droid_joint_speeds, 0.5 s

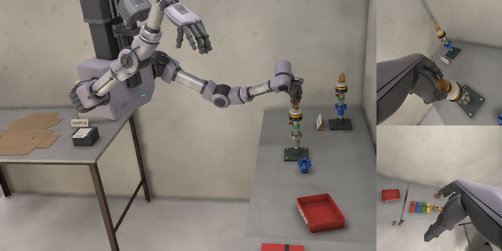R joints 117 -11 35 -2 -115 10, 607 -156 1542, 0 0 -100, 100 0 0, 96, tips 15 -12 123, 26 105 124, 5 106 125, -16 106 122, -40 102 103. L joints 50 23 60 -22 -104 72, 572 579 1043, 0 0 -100, 11 -99 0, 33, tips 14 -22 124, 23 -70 125, 5 -70 125, -12 -42 57, -27 -38 53. Torso joints 470. Base. Camera 1471 -1135 1912, -62 65 -44, 76 64 -13

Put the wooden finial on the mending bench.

[0.00, 0.00, -0.01, 0.00, 0.00, 0.00, 0.00, 0.000, 0.000, 0.000, 0.000, 0.000, 0.000, 0.000, 0.000, 0.000, 0.000, 0.000, 0.000, 0.000, 0.000, 0.000, -0.52, 0.51, 0.79, 1.33, 0.52, -1.41, 0.64, 0.000, 0.000, 0.000, 0.000, 0.000, 0.000, 0.000, 0.000, 0.000, 0.001, 0.003, 0.011, 0.001, 0.000, 0.008, 0.000, 0.000, 0.000, 0.000]
